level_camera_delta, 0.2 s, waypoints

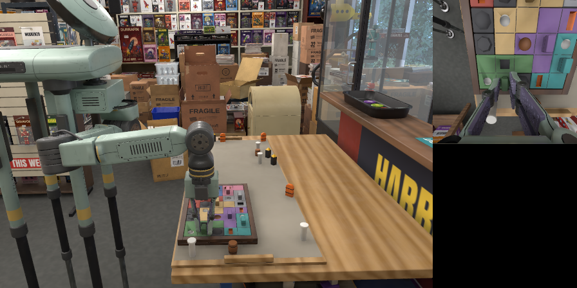R -44 499 753, 0 100 0, 100 0 0, 18. Base. Camera 550, -1 34 94, 100 2 0

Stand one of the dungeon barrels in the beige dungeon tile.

R500493500500500500508 B500500500
